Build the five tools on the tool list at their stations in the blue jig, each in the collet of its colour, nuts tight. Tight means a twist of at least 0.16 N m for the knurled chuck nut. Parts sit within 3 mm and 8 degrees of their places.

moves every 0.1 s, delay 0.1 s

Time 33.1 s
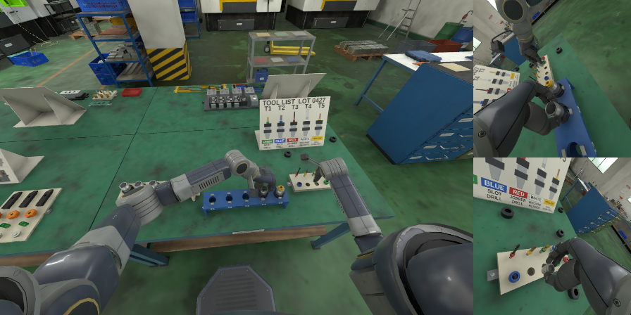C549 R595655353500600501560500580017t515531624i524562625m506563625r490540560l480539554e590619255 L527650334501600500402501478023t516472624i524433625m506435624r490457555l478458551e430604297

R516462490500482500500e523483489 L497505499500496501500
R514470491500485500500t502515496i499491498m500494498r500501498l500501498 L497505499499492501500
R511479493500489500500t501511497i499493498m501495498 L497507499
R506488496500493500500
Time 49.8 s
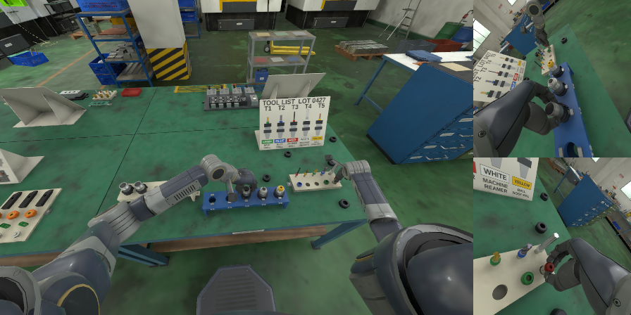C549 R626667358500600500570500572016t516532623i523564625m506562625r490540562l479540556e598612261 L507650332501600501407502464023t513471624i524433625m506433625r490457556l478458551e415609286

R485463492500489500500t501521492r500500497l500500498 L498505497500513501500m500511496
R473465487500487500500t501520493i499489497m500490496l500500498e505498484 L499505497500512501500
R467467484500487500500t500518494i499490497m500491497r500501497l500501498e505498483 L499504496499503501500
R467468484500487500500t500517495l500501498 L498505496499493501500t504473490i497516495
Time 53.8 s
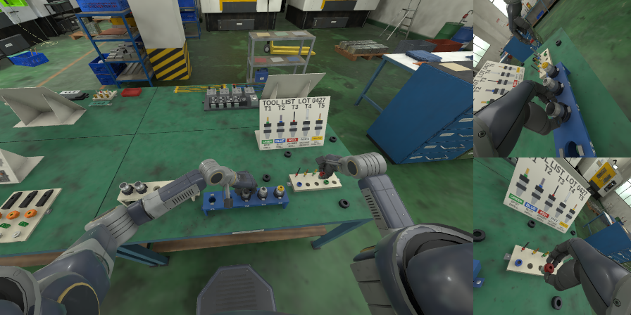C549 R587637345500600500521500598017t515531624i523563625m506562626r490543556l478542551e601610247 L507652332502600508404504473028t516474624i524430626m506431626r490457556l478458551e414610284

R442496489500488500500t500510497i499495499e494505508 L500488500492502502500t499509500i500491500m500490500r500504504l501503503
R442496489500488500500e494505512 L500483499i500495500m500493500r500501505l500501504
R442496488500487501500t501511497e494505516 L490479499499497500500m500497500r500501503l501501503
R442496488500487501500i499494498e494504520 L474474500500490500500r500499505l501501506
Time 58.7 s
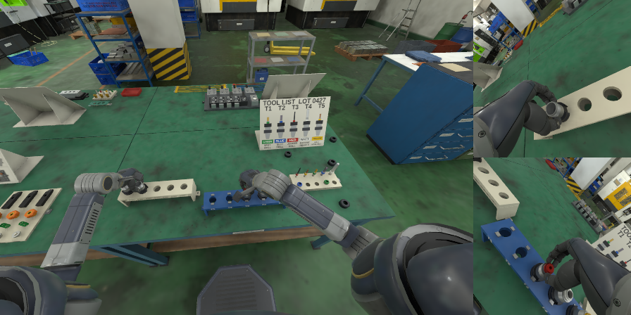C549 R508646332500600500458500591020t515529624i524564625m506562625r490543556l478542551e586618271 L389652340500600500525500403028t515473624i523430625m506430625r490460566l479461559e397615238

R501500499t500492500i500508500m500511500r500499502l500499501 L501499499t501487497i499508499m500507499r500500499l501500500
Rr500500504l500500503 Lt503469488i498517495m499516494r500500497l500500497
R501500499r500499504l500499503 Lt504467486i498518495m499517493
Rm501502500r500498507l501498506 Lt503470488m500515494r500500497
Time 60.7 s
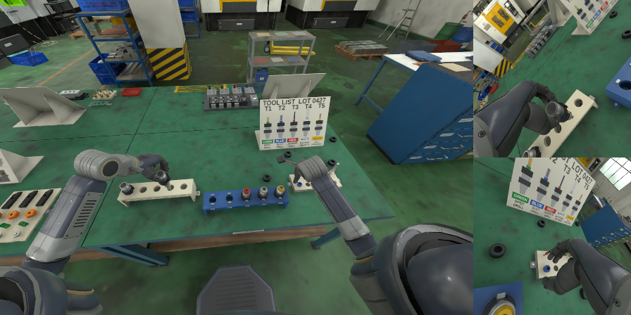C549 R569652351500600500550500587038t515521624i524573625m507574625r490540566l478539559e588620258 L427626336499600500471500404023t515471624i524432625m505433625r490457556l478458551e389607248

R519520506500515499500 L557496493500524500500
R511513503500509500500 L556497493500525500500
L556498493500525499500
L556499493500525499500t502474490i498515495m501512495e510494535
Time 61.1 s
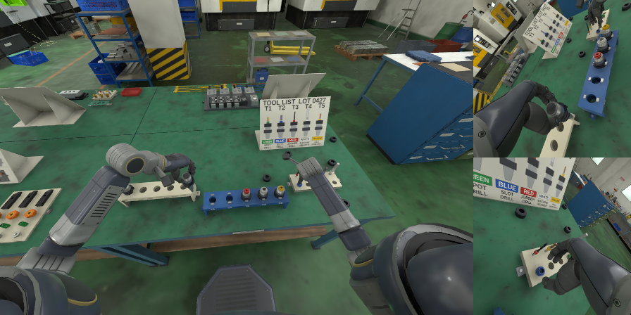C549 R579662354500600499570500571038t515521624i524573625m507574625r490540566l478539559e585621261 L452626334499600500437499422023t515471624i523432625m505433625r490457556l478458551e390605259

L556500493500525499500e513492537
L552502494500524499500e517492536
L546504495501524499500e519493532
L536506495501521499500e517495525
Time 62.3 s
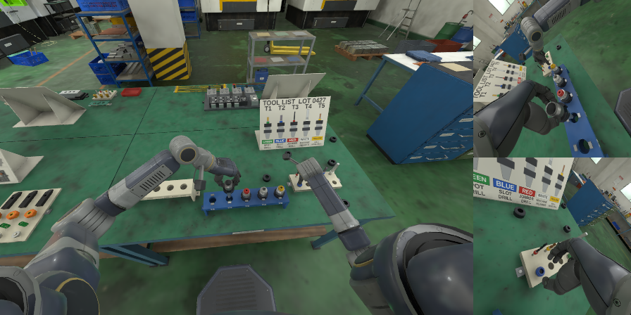C549 R579662354500600500570500571038t515521624i524573625m507574625r490540566l478539559e585621261 L489631330500600500403500475023t515471624i523432625m505433625r490457556l478458551e402601284

L498498499
hold
R499499498
hold
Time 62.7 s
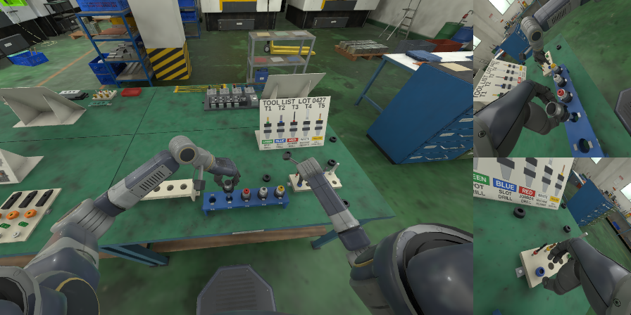C549 R578662354500600500570500571038t515521624i524573625m507574625r490540566l478539559e585621261 L488631330500600500403500475023t515471624i523432625m505433625r490457556l478458551e402601283

hold
R500508499t500503500i500497500m500497500 L500506498500498499500
R500517499t501507499m500497499 L500516498500496499500
R499520498t500502500i500498500m500497500 L499528498
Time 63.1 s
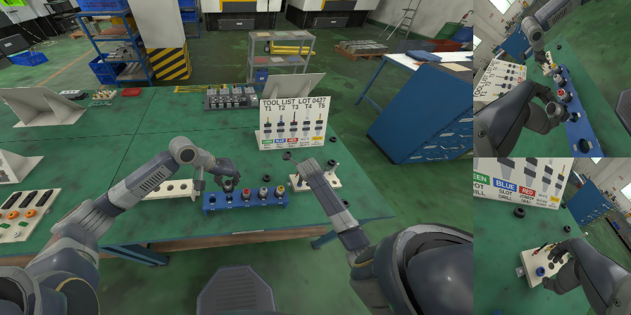C549 R578664354500600500570500571037t515521624i524573625m507573625r490540566l478539559e584622260 L489632330500600500403500474023t515471624i523432625m505433625r490457556l478458551e402602283

R499519498t501508498i500497499m500496499r500500499 L499535499
R500515499t501516496i499493498m499492498r500500497l501500498 L500529499e503510490
R500510499t500498501i500500501m500500501r500501500l501500501 L500516498e501504495
Rm500503501r500500501 L500505498e500502499
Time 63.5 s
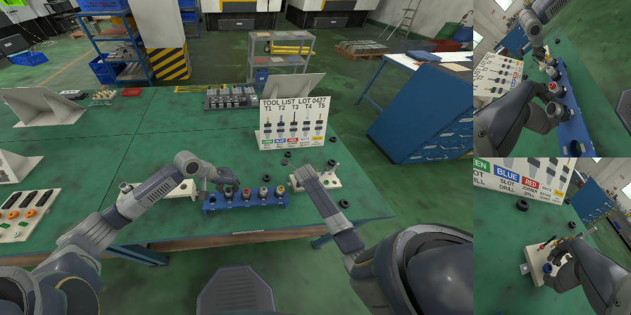C549 R579672354500600500570500571023t516530623i523568624m506568624r490540565l479539559e582623259 L489646330501600499404500472023t515471624i523432625m505433625r490457556l478458551e404608277

Rt500489502i501504501 Le500501501
R500500499t500495500
Rt500499500
hold
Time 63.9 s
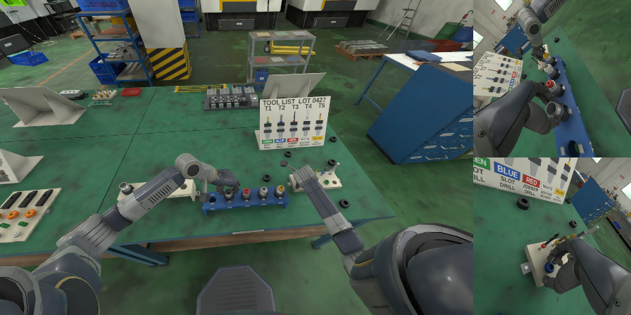C549 R578673354500600500570500571033t515523624i524570625m506570625r490540566l479539560e582623259 L489648330500600500404500472023t515471624i523432625m505433625r490457556l478458551e404608276

L499498499
L499500500
L499502500
L500505499t502473489
L500506498
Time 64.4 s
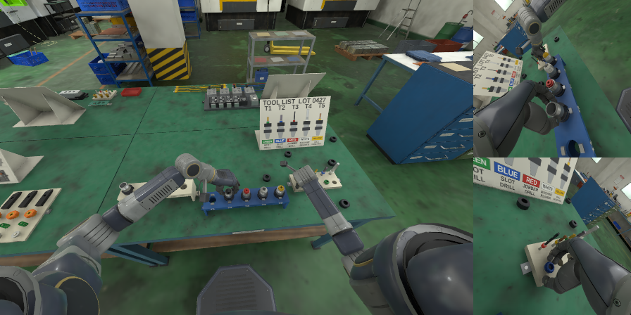C549 R578673354500600500570500571033t515523625i524570625m506571625r490540566l479539560e582623259 L488649330500600500404500472023t515471624i523432625m505433625r490457556l478458551e404609276

L500506498
hold
L499500499
hold
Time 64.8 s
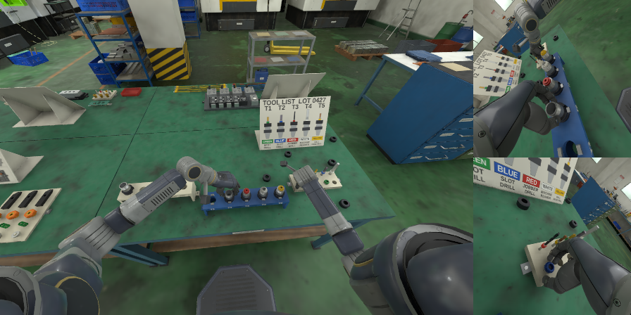C549 R578673354500600500570500571033t515523625i524570625m506571625r490540566l479539560e582623259 L489652330501600500404500472023t514470624i523432625m505433625r490457556l478458551e404610275

hold
Rt500505500i500497500m500496500 L499500499t502479493i499512497m501510497
Rt500506500i500496500m500495500 Lt500493498i500504499m500503499
Ri500496500 Lt500501500i500499500m500499500
Rt500505500i500496500m500495500 Lt500502500i499498500m499498500
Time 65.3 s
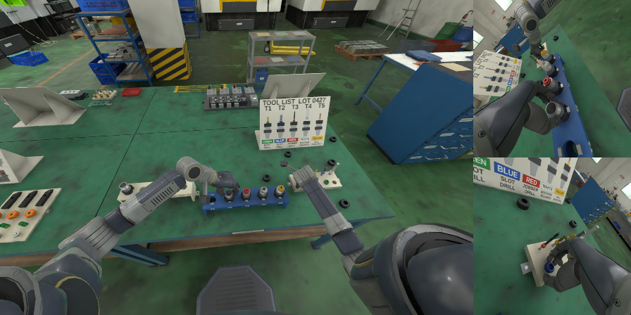C549 R578673354500600500570500571025t515528625i524568625m506567625r490540566l479539560e582623259 L488652330501600500404501472024t515471624i524431625m506432625r490457556l478458551e404610275

Ri500496500m500496500 Lt500503500i499497500m500497500
Rt500500499i499500500m499500500 Lt500504500i499496500m500496500
Rt501511497i499496499m500496498r500500499l500500499 L500500499t500511500i500490500m501491500r500501504l500502504
Rt502520493i498492497m500492496r500500497l500500497 Li500493500m501493500l500501503
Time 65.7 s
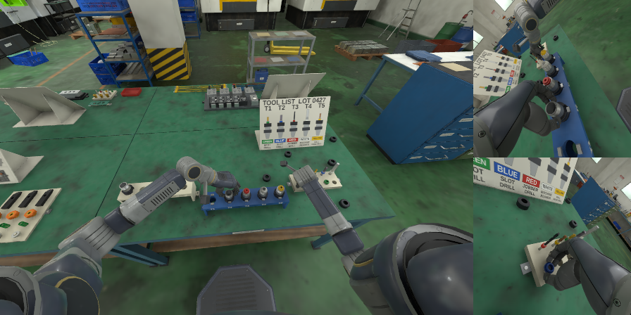C549 R578673354500600500570500571021t515529624i524566625m506564625r490540566l479539560e582623259 L488652330500600500404500472032t514475624i523427625m505428625r490457556l478458551e404610275

Rt502524491i499488496m500489495 Li501497500m501496500r500502507l501502506
Rt502523491i498487496m499489495r500500497 Lr500501503l500500503
R500497499t502523491i498487496m499488495r500500497l501500498 Ll500500503
R500488499i498486496l501501498e505496503 L500495498i500501500r500500502l500500502
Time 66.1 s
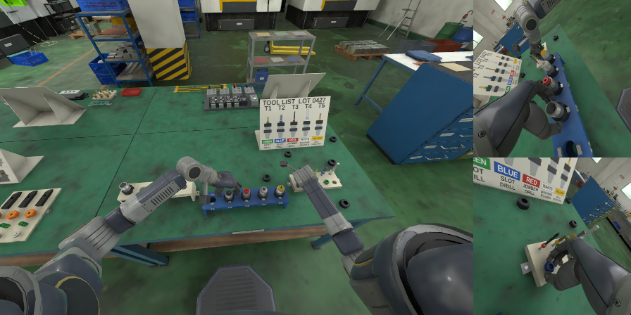C549 R578673354500600500570500571016t515533623i524565625m506563624r490540563l479539557e582623259 L489652330501600500404500472046t514484624i524422625m506423625r490459562l478460556e405610275

R497478498r500500497l501501498e507495503 L499490498501500500500t500500501
R486470495500496500500i498487496m500489496r500500497l500500498e504497502 L499485499
R473466491500491500500t502521492i498488496m500490496l500500498e502499501 L497481500500499500500r500500502l500500501
R464463489500488500500t502519493i498489497m500491497r500501497l500500498e503499503 L483477500500493500500r500500502
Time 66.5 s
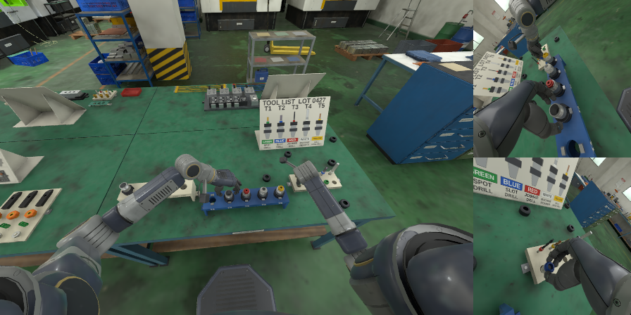C549 R574663353500600500567500574016t515533624i524565625m506563624r491540559l479540554e583623259 L488647330500600500404500472046t514484625i524423625m506423625r490459564l478460558e404609276

R459461488500486500500t501518494m500492497l500501498e504497507 L467475501500487500500
R456462486500484500500t501517494i499490497e503496512 L453483502500482500500r500500501l501501501
R453466486500484500500t501515495m500492497r499501499l500501499e502495516 L444493503500479500500
R450472485500485500500i499491497m500493497r499501499l500501499e499495520 L441497503500479500500
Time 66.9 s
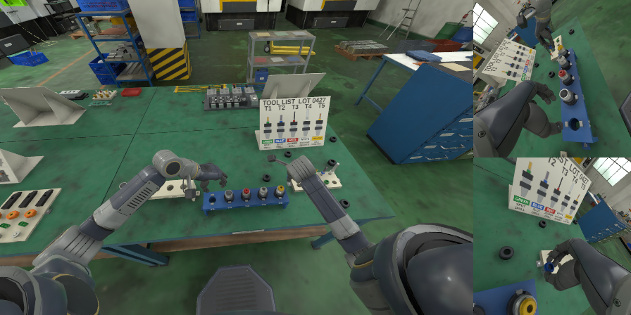C549 R556647348500600501549499587017t515533624i524565625m506563625r491541557l479541552e584621261 L472639331501600501413501451046t514484625i524423625m506423625r490459566l478461559e397608269

R448478485500485500500t501514495e495496523 L441497503500479500500
R447481484499485500500t501514496i499492498r500502499e492496526 L441498503499478501500
R447482484499485500500e489495529 L441498503499478501500
R447487484500485500500t501517494i498491497e486495528 L441497504500479500500
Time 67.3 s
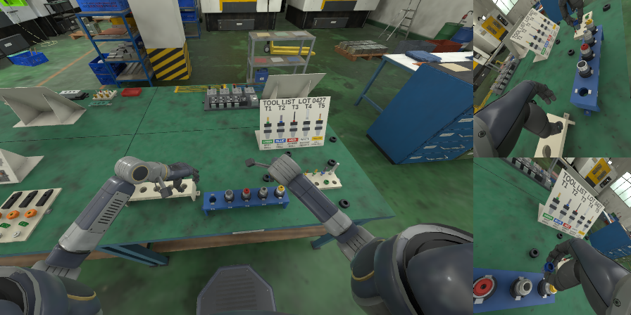C549 R532637342501600500527499596017t515532624i524565625m506563625r490542556l478542551e583620272 L446638333500600500434500425046t514484625i524423625m506423625r490460566l479461560e392610252

R445494483500484501500e483496526 L441497504500479500500
R444498483500484501500t502516494e479496525 L441497503500478501500
R446501484500485500500t502516495e477496524 L442498503500478501500
R452505486500485500500t502518494i499490497m499492497e479496518 L442499503500478501500
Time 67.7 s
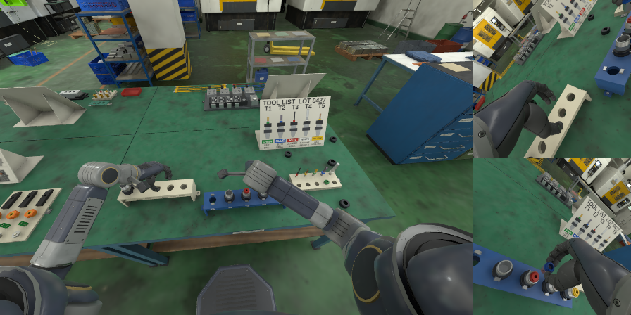C549 R508635335501600500503500600017t515532624i523565625m506563625r490543556l478542551e575618284 L419637335500600500463501407046t514484625i524423625m506423625r490460566l479461560e391610241

R459508487500486501500t502520493i499489497m499491496e484498512 L442499503500479501500
R471509490500489501500 L442500504500479501500
R482508493500492501500 L443502503500478500500e495495499
R492504497m500492497 L449503503500478500500e496495500
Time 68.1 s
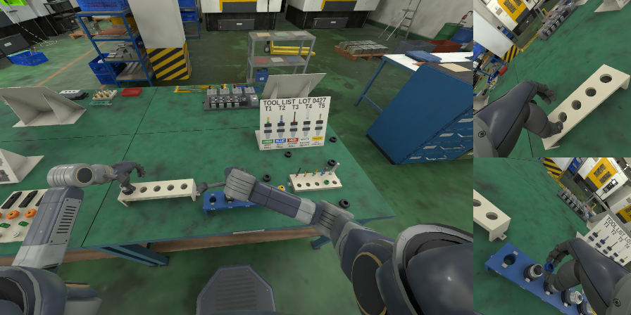C549 R491638330501600500484500599016t515532624i524565625m505563624r490543556l478542551e568617290 L393638337500600500495500400046t514484625i524423625m506423625r490460566l479461560e390609237

L457504502500479501500e498498503
R501499499t502518494 L470507501500484501500e500501503
L482508501501490501500e502502502
L492505500501495501500
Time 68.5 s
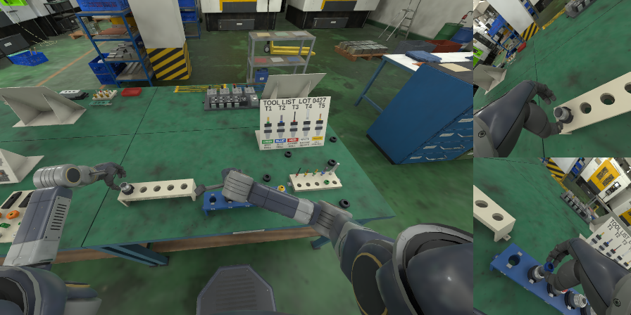C549 R490639330500600500483500598016t515532624i524565625m505562624r490543556l478542551e567617290 L375640339501600500523500403046t514484625i524423625m506423625r490460566l479461560e389608238

hold
Rt502517495i498490497m500493498
Rt502516495
hold
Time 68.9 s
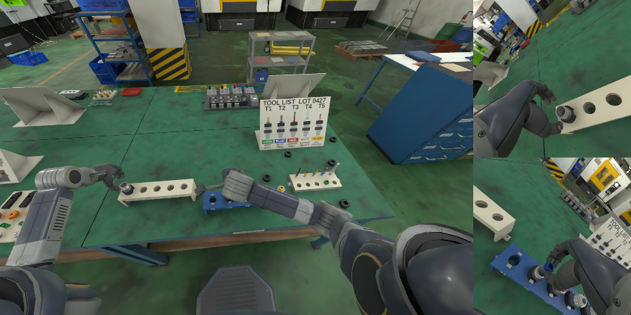C549 R490639330500600500483500598016t515532624i524565625m505562625r490543556l478542551e567617290 L373642339500600501526501403046t514484625i524423625m506423625r490460566l479461560e389608238

Rt501515495i498491497m500494497
R502500499t501514495 L502499500
Rt501513496m501495498
R502499499i499492498 L502498499
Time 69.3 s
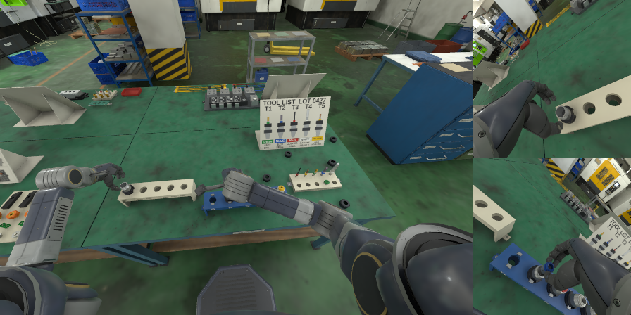C549 R490639330500600500483500598017t515532624i523565625m505562624r490543556l478542551e567617290 L374642339500600501526501403046t514484625i524423625m506423625r490460566l479461560e389608238

Rt501516495i499491497m500494498
hold
hold
R502504498 L502508499499500500500t501497500i500502500m500501500
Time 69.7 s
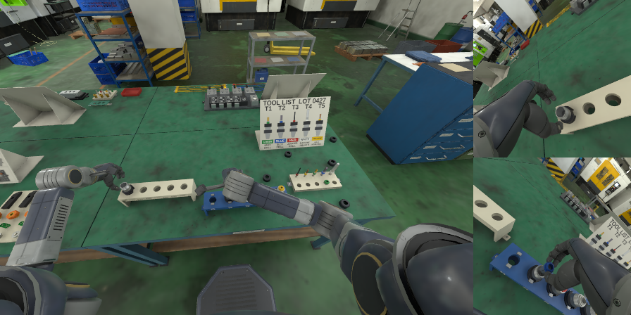C549 R490639330500600500483500598017t515532624i524564625m506563625r490543556l478542551e567617290 L374641339500600501526501403046t514484625i524423625m506423625r490460566l479461560e389608238

R502509498 L502516500t501488498i499506499m500505499r500500498l500500498
R502512498 L502519500t501496500i500502500m500502500r500501500l500500499
R502512499 L501518499t501487497i499507499m500507498r500500498l500500498
R502510499 L501514498t500505501i500499501m500500501r500500501l500500501
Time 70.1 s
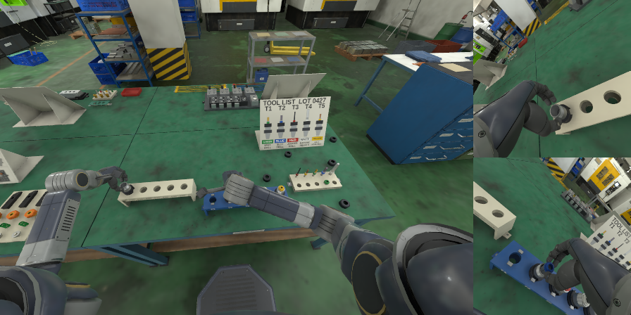C549 R490643329500600500483500598017t515532624i524564625m505563625r490543556l478542551e568618287 L374649339500600500526499403035t515477624i523426625m506426625r490460565l479461558e391610238

R501507499 L501509499i500499500
R501504499 L501504499t499508501m500497501
Lr500500501
hold
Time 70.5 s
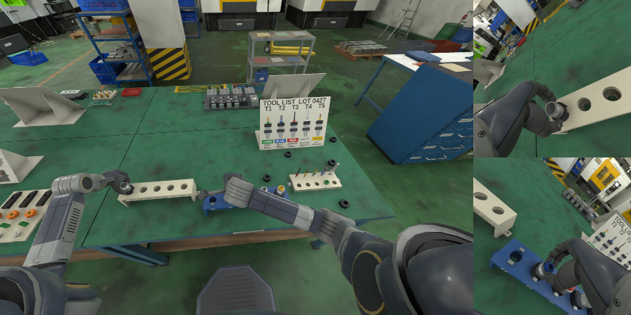C549 R490646330500600500483500598017t515532624i524564625m505562625r490543556l478542551e568619285 L374652339500600500526500403039t515480624i523426625m506426625r490460566l479461559e393612238

hold
Rt502512496i499493498m500495498 Lt500495500i500503500m500504500
Rt500504499i500498499m500498499 Lt500489500i500511500m500511500
Rt500499500i500501500m500501500 Lt501489498i500505499m500505498r500500499l500500499
Rt500498500i500502500m500502500 Lt500499500i500501500m500501500r499500500l501500500
Rt500497500i500503500m500504500 Lt500497499i500503499m500503499
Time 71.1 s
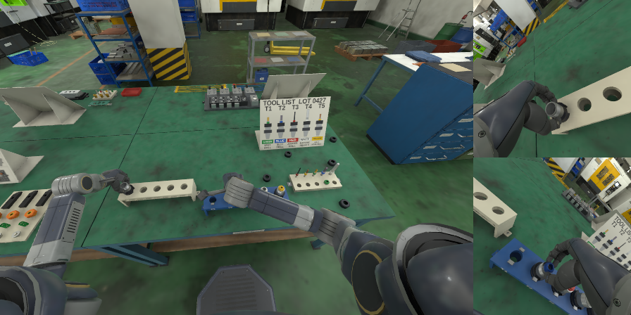C549 R490646330500600500483500598018t515531624i524565625m505562624r490543556l478542551e569619285 L374652339500600500526500403026t515473624i524431625m506431626r490460566l479461559e393612238

Rt500496500i500504500m500505501 Lt502480494i499513497m499513497r500500498l500500499
Rt500492500i500507500m500510501r500498504l501498502 Lt504463485i498521494m499520492r500500497l500500497
Rt500493500i500505500r500499504l501497503 Lt505458479i497524492m499523490
Rm501505500r500498507l500498505 Lr500500497l501499497
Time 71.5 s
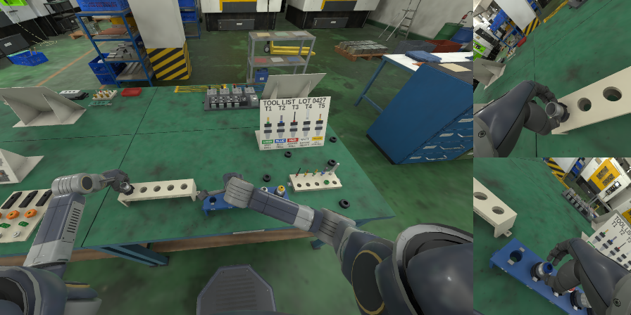C549 R490646329500600500483500598028t515526624i524570625m505568625r490542556l479541551e569619285 L374652339500600500526500403023t515471623i524433625m506433625r490460564l478461558e393612237

Rt500497500 Lr500500497
R501498499r500500504l500499503 L501497499t504463482i496521493m500520491l501499498
R501493499r500500502l500500502 L501491499t504467485i496519494m500519492r500499497l500500498
R504487500r500500502 L501484499t503471488i496517494m500517493l500500498
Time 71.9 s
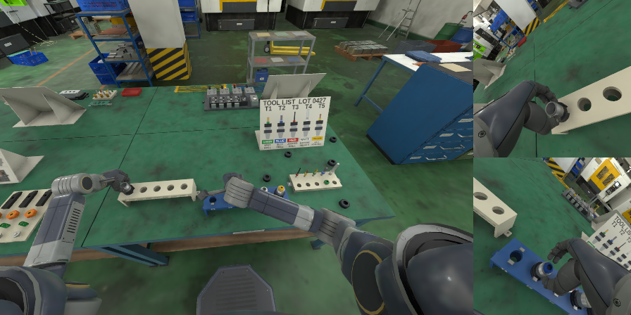C549 R490646330500600500483500598037t514521624i524573625m506573625r490541563l478539556e568619285 L374652339500600500526500403022t515470623i525433625m506433625r490460561l479460555e393612237

R521487503500504500500l501500502e510497500 L501474499t503474490i497515495m499515494r500499497l500500498e489490502
R540490507500508500500r500500502l501500502e521499489 L502468499t502478492i498514496m499513495l500499498e487487503
R553494510500510500500e527502478 L502461499t502479493i498513496m499512495r500499498e487486505
R558497511499511500500e527502473 L506459499500501500500t502480494i498512497e487485506
